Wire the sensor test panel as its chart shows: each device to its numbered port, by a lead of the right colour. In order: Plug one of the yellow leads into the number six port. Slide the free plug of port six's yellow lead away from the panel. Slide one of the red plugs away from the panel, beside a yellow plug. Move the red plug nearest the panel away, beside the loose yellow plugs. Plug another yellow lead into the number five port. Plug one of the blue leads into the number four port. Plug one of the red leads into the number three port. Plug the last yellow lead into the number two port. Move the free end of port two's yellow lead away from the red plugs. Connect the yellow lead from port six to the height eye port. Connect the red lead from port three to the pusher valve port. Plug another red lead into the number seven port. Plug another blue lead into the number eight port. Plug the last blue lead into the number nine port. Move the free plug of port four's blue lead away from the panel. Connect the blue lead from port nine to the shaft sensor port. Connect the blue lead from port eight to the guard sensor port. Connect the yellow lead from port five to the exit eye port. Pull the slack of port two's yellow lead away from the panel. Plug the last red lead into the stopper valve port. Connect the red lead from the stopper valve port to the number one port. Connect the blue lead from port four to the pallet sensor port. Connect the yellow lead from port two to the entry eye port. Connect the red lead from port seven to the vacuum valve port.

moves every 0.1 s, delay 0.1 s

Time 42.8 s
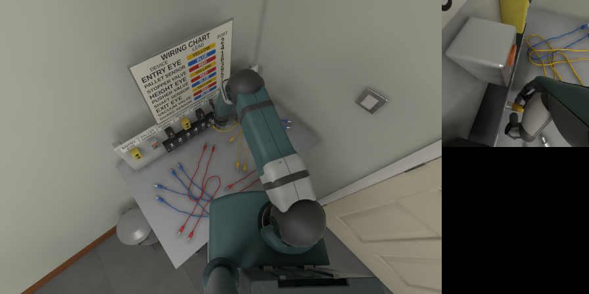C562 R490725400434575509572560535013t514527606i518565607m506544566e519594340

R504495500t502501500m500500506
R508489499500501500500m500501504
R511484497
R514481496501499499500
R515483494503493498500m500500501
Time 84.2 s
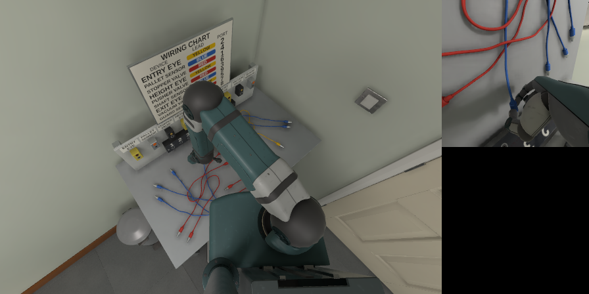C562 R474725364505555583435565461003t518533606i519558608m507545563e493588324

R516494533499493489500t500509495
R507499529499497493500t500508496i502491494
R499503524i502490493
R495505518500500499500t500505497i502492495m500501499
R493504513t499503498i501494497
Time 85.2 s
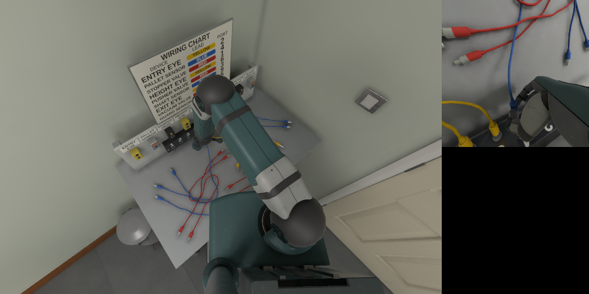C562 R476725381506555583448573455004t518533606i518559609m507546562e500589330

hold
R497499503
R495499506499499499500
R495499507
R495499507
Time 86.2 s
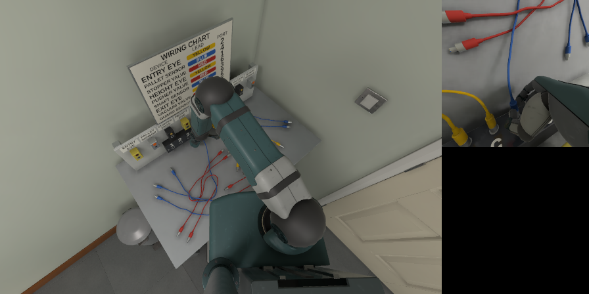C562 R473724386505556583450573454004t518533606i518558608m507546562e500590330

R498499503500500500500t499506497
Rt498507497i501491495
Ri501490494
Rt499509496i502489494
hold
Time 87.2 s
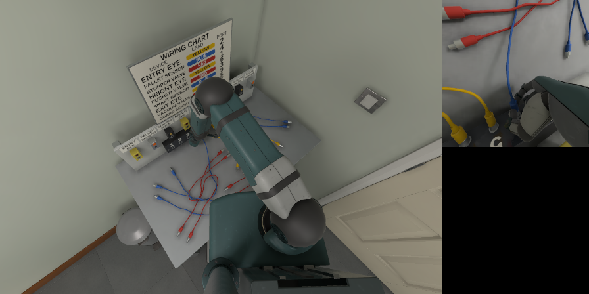C562 R471725387506556582450573454003t518533606i520558608m507545563e499591330

R492498510
Rt501519488i503482488
hold
hold
R497498504t501514492i502487492
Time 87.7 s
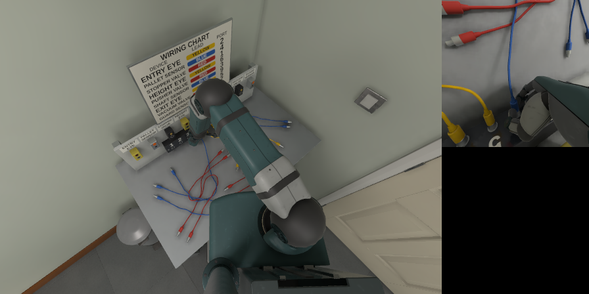C562 R471725388506557582450573453003t519533606i519557607m507545563e499592330

R499498501t500504498i501496498
R499498501t500499500i500501500
R499498501t500496501i500503500
R500499501500500500500t499494500i499506500
Rt498493500i499508500m500499505
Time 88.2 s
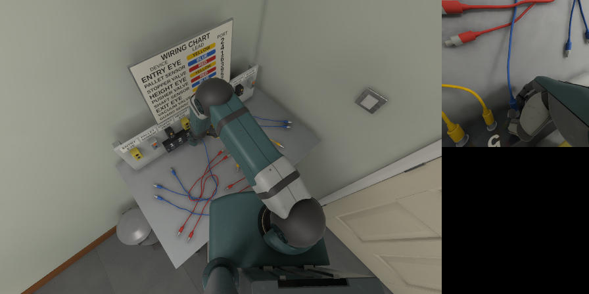C562 R471724388505556583450573454007t519531607i519560608m507545563e499591330

Rt499497500i499506500m500498507
Rt499501500i499502500m500499507
R499497497m499500506
R497493493500499500500
R498487489m500501503
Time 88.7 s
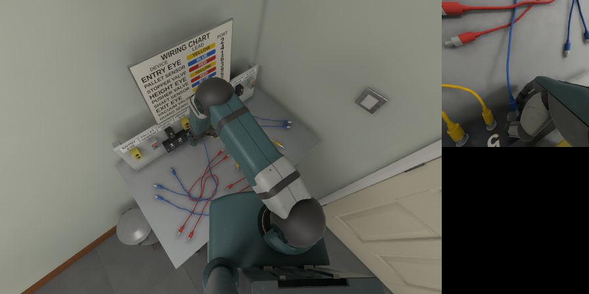C562 R471724387505556583450573453012t518528607i518566608m506543572e499591330

R501483485500500501500
R506483484499505503500
R512486483498512506500
R518491485497519510500
R524497486495526513500
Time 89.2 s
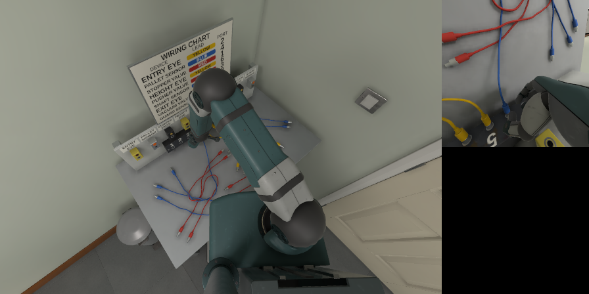C562 R474716379510558581440568458012t518528607i518566608m507544574e500582326

R527501487494531516500
R529502488494534517500
R529502489494534518500
R529501489495534518500
R529501489495534519500
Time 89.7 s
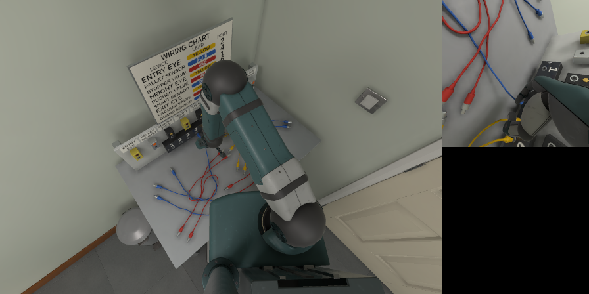C562 R488717372532571563411545494012t518528607i518566608m507544574e505578328

R529502489495534519500
R529504489495533520500
R529506488496533520500
R529509488496532520500
R528512489497531519500
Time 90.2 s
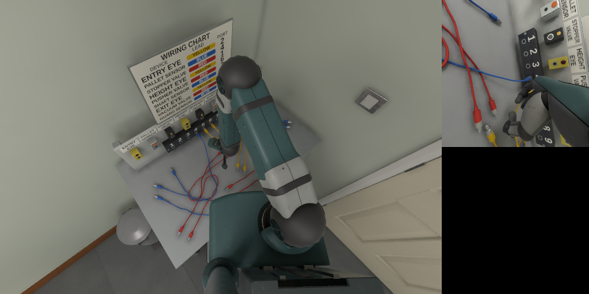C562 R503719364533588534414513549012t518528607i518566608m507544574e513579332

R524516491498526517500
R519520493498521513500
R512521496499513509500
R507520498500507504500
R503514499
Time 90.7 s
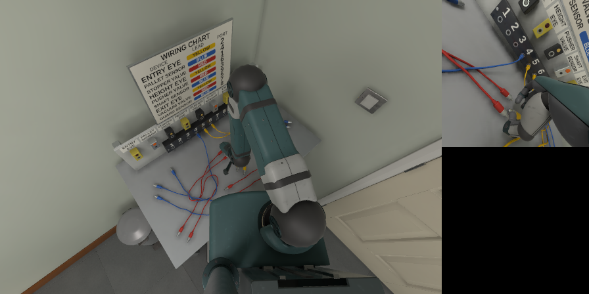C562 R513728359518597518441496581012t518528607i518566608m507544574e520590340

R501506500500501500500
R501501500500500500500
hold
R500499500
R499500499503495497500
R497501498508488493500
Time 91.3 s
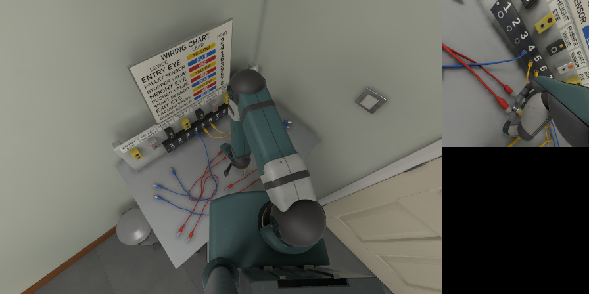C562 R514732359517597518443495582012t518528607i518566608m507544574e520594341

R495501497513483489500
R494501496516479486500
R494503496516480486500
R495505496515483487500
R497507497511488491500
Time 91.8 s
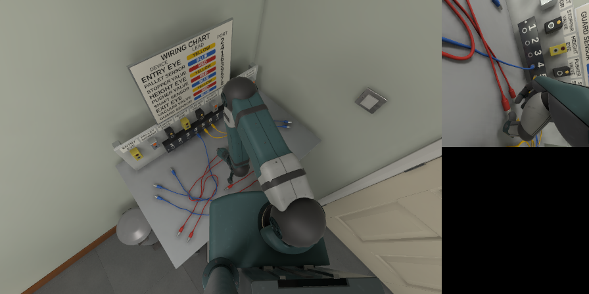C562 R512732358526585545420493559012t518528607i518566608m507544574e516601341

R501510498506494495500
R503511498
R503510498
R503507498500501500500
hold
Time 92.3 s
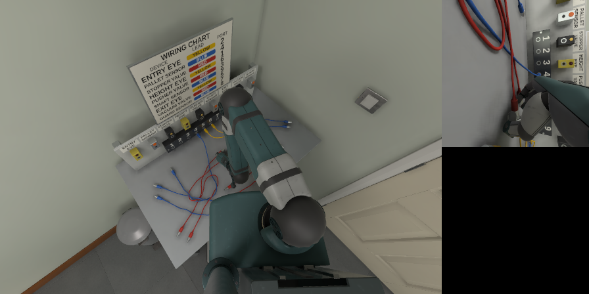C562 R512737358528577557413495549012t517528606i518566608m507544574e514611341

Rt501498501
hold
hold
Rt501502501i500495500
R500500500t501503501
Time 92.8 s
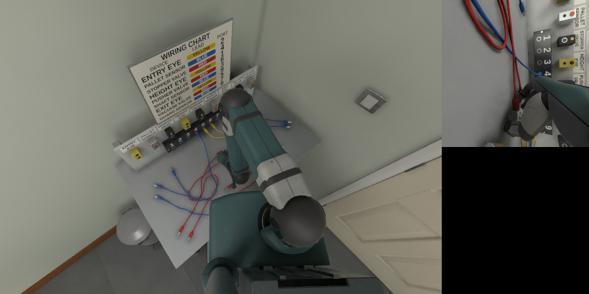C562 R513737358528577557413495550010t517530605i518566608m507544574e514611341

Ri501495500
R499500500t501503500i501495500
R499500500i501495500
Rt501499499i500499499
Rt501503498i501496497m500500498
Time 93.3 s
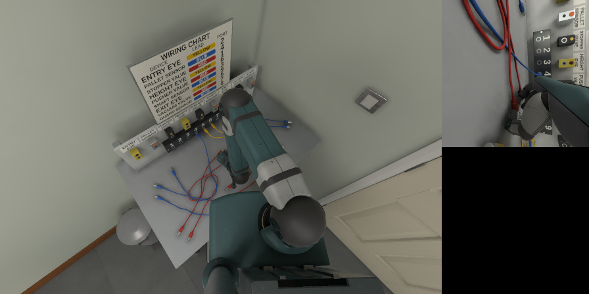C562 R512737357528577557413495549004t517532606i518560608m507544574e514611341

R500500500t501507497i501494496m500500497
R500498500t500504499i500497499m500500497
R500495500500500500500i500497500m500500497
R498489501500498498500m500500497
R495482501499496496500t501504499i501496499m500500497
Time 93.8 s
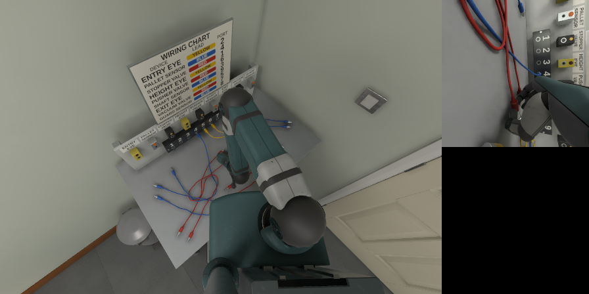C562 R512736357528577557413495550003t517533606i518559607m507544571e514610341

R488475502499491492500t501504498i501495498m500500497
R482470503498486488500
R475471505498481483500t500505497m500500497
R470475506498477480500m500500497
R468482507498475479500t501506497i501494497m500500497
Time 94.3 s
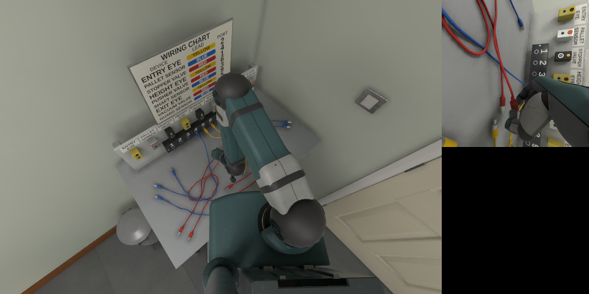C562 R505723359530573562406513531003t518533606i519559608m507544566e510591336

R467489507498474479500t501507497i501493497m500501498
R467495506498473479500t501508496i501492496
R466500506498473480500t501509495
R466505506498473481500t501510494i502491495
R467508506498473482500t501510495
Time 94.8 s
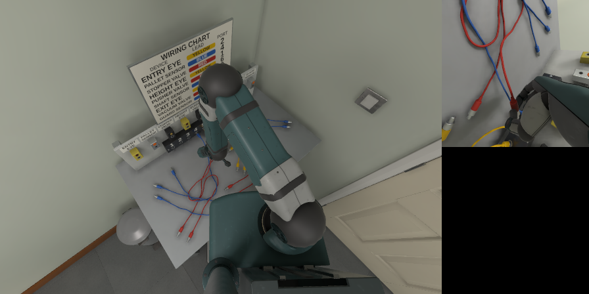C562 R489717363525565572412546488003t518533606i518558608m507545563e502579326

R469510507498477485500
R472510509498481489500
R476510511499487492500
R481509513499493496500
R486507512499497498500
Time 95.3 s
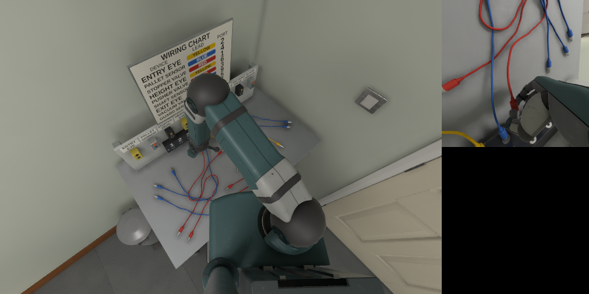C562 R472722369509562578442567454003t518533606i519559608m507545563e496584324

R490505510t501507496i501493497m500500499
R494502505t500504498i500496499
hold
hold
R500500500i501495498
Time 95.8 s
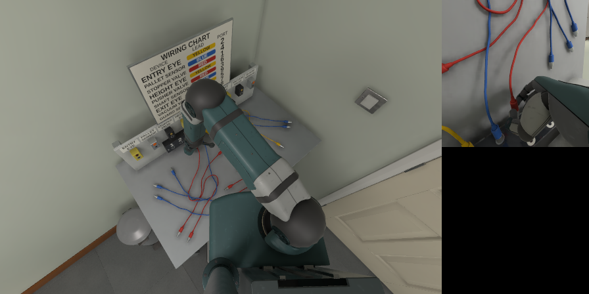C562 R467725373508563578445568452004t518533606i518559608m507545562e495588325

hold
R498500503500497499500
R495499506500495497500
R493499508500494497500
R493500509500494497500
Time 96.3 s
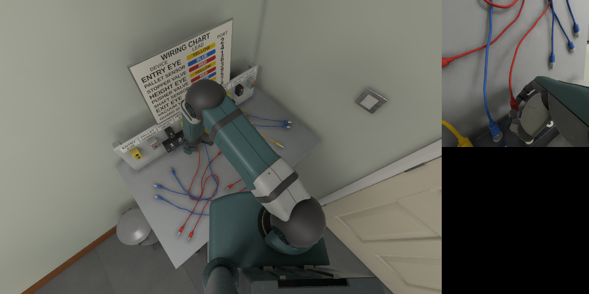C562 R465724375506562578449569449004t518533607i518559608m507545562e494588325

R494500508
R495500506
R496500505
R496500505
Rt500505497i501495497
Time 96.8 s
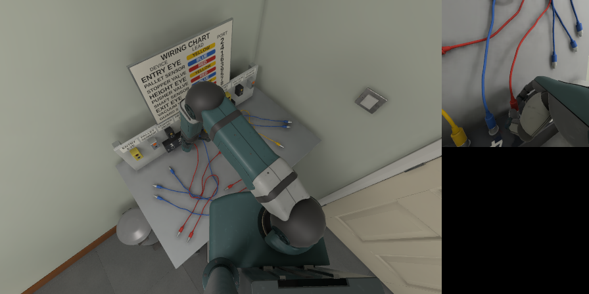C562 R463725378505562578452570447004t518533606i518559608m507545562e494590325

R498500503t500506497i501494497
Rt499507496i501493496
Rt499508496i501492496
Rt500509495i502491495
Rt500510495
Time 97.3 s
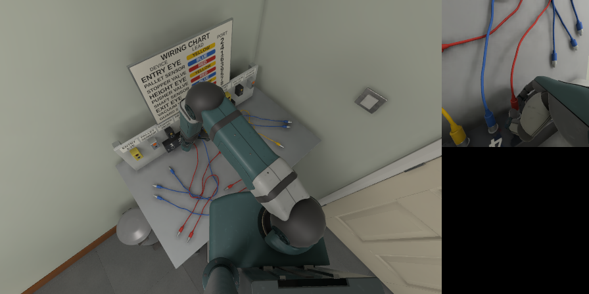C562 R462725379505562578452570447003t518533606i518558608m507545562e494590326

hold
hold
R498500502t500515492i502485492m500500501
R497501505t501519489i503482489
R495501508t501520488i503481488
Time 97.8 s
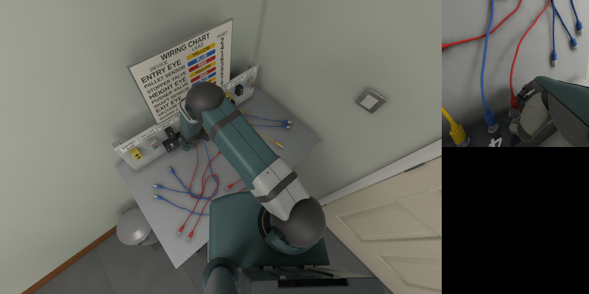C562 R462725379505562578452570447003t519534606i519558608m507545562e494590326

R494501509
R493499508
R494498507
hold
hold
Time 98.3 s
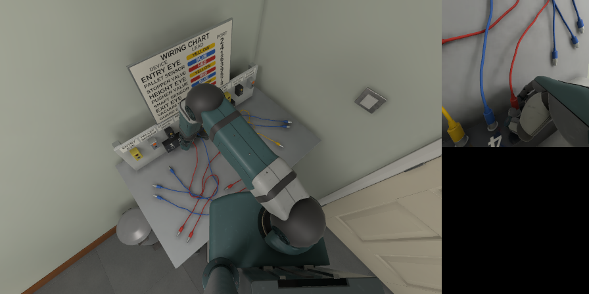C562 R461725381505562578453570447002t520534605i519558607m507545563e493592326

hold
R498499502t499514493i502486493
R499499501t500504498i501495498
R500499501t500499500i499501500
Rt500496501i498503500
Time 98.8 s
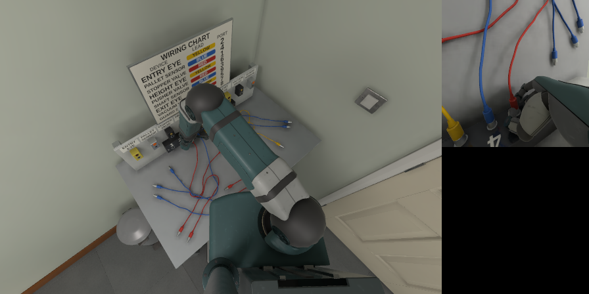C562 R461725381505562578452570447003t520534606i520558608m507545563e494592326

R500500501t500494501i499506500
Rt498492500i498508499m500499505
Rt498496500m500500506
Rt498499500i499502500m500500506
Rm500500506
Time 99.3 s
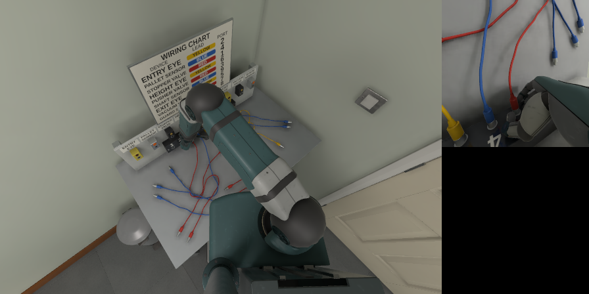C562 R461725381505562578452570447015t519526606i517567607m507544568e494592326

Rt498501500
Rt498500500i500501500m500499503
R499496498
R498492494500499500500
R498487490m500500501
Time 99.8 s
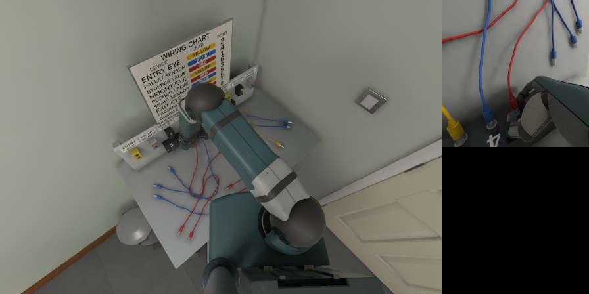C562 R461724380504562578452570447014t517527607i517567608m507544573e494591325

R501483486499500500500
R505481485496505501500t501499500
R508484486494512502500
R511490489491521503500
R514495492488528503500
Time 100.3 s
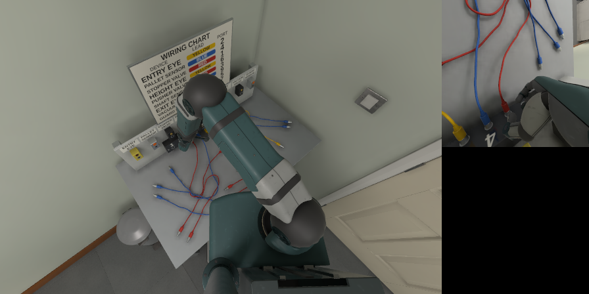C562 R463716373512567574445566449015t517526607i517568608m507543574e494582322

R516499494487533503500
R516501496487536503500
R516502496487538502500
R516503496487539501500
R517503495488539500500
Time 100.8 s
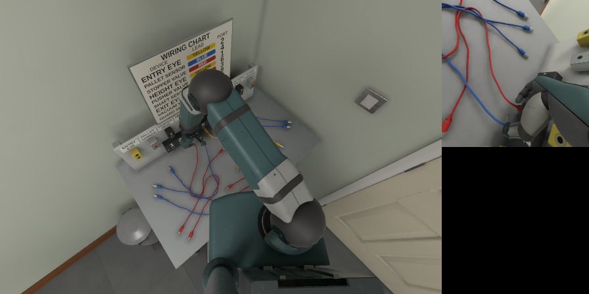C562 R472716368545582537418554481015t517526607i517568608m507543574e498580323

R517502495490539500500
R517501495491540499500
R516501495491539499500
R516501495492539498500
R517501495492539497500
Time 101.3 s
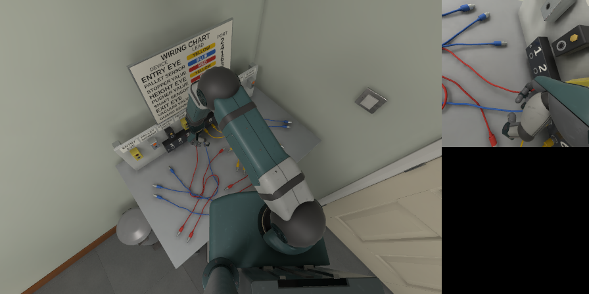C562 R481717364554583488421555527015t517526607i517568608m507543574e502582328

R517500495492539496500
R517500495493539495500
R517500494494539495500
R516501493494539494500
R516500493494539493500
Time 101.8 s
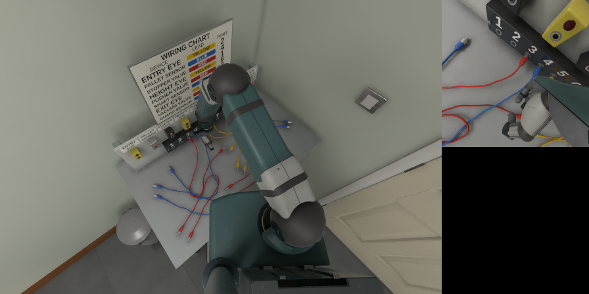C562 R490717359530574441466567566015t517526607i517568608m507543574e508583332

R517500493495539492500
R517500494495539491500
R516501493495539490500
R515501492496539489500
R515500492496538488500
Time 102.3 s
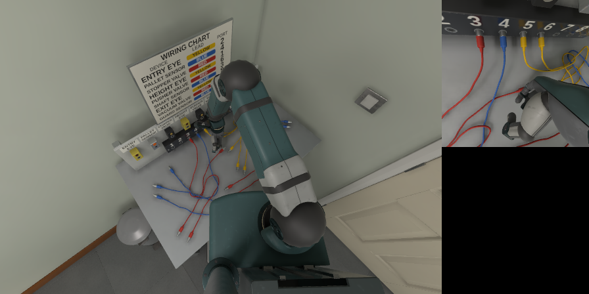C562 R498717355491566426528573562015t517526607i517568608m507543574e514583335

R515500492496537487500
R515500492496537486500
R515500492497536485500
R514501492497536484500
R514502492497535483500
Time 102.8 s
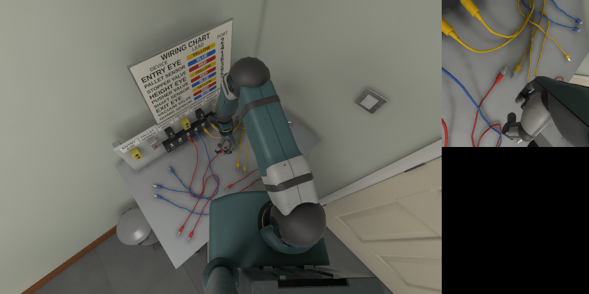C562 R505717351459568440575563520015t517526607i517568608m507543574e519583337

R514503492497535482500
R514504492497534481500
R514505492497534480500
R514506493497533479500
R514506493497533477500
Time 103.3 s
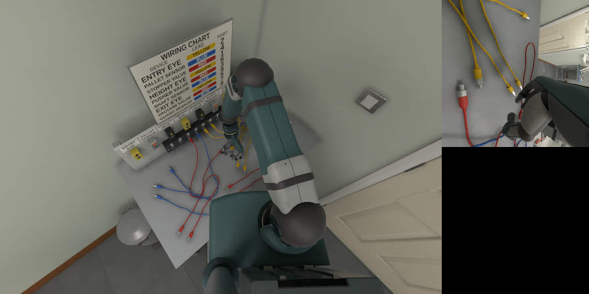C562 R513720348454582466587533462015t517526607i517568608m507543574e522585339

R514507493498532477500
R514508493498529477500
R512511494498525480500
R509515496499519483500
R506517497499512489500
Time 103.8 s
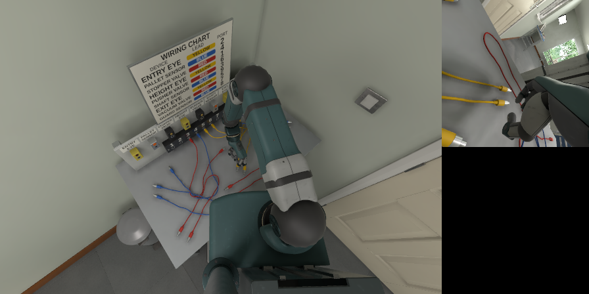C562 R522725346476595482561500421015t517526607i517568608m507543574e523592341

R503518498499506494500
R501513499
R500506500
R500501500501500500500
hold
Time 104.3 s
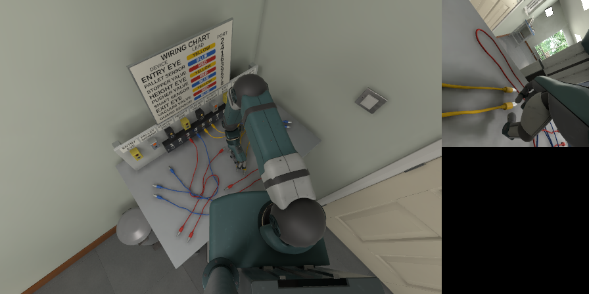C562 R523732345482597482554495416015t517526607i517568608m507543574e523600343

hold
R501500500497496503500
R502501500492491508500
R503501499487487513500
R503502498485485516500
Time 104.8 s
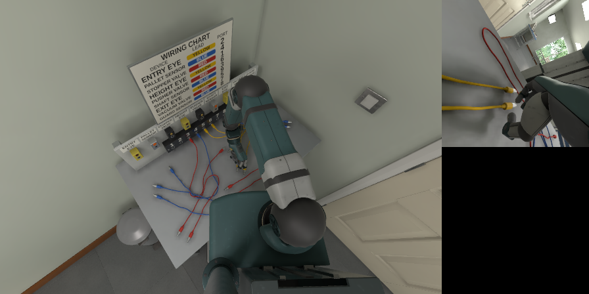C562 R523732345476594474561493421015t517526607i517568608m507543574e524601344

R503504498486486516500
R502506498488489514500
R501508500492493510500
R499510501496496505500
R498511502
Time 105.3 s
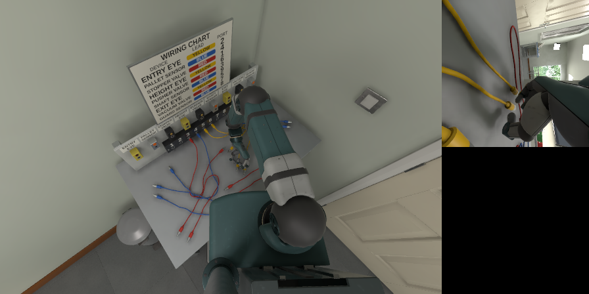C562 R524734343463578449577495437015t517526607i517568608m507543574e527613345

R497509502
R498506502
hold
hold
hold
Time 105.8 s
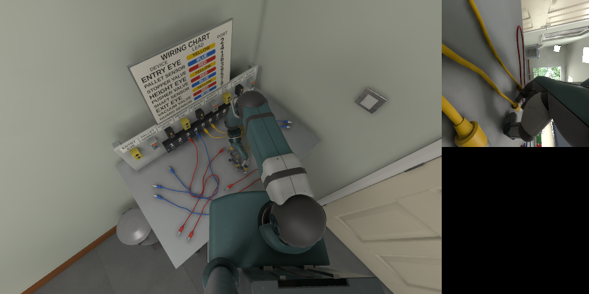C562 R523737344464578448578495438014t516527606i517568608m507543574e527617345

R500501500500500500500t502504501i501495500
R500500500
Ri501495500
R500500499i500495500
Rt501502500i500495500
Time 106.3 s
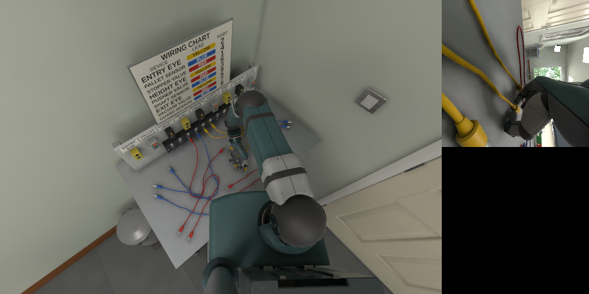C562 R523737344464578448578495438008t516530606i518563608m507543574e527617345

Rt501502500i500495500
Rt500500499i500499499
Rt501503498i501496497m500500497
Rt501507497i501493496
R500499500t501503499i501497498m500500497
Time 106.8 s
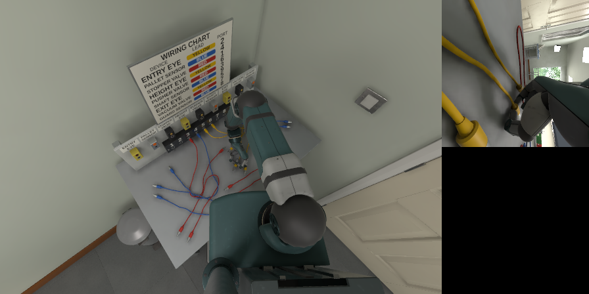C562 R523737344464578448578495438004t517532605i518559607m507544573e527617345

R500495500t500503500i501495499m500500497
R500490500i501495498m500500497
R500486500m500500497
R500486500m500500497
R500491500
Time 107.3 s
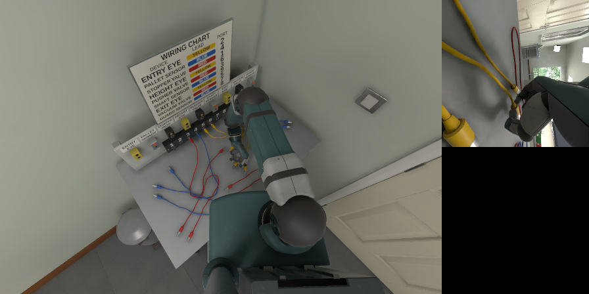C562 R523733344464578448578495438003t518533606i518559608m507544569e527613345

Rm500500497
hold
Rm500500497
R501499500500500501500
R502496504501497507500
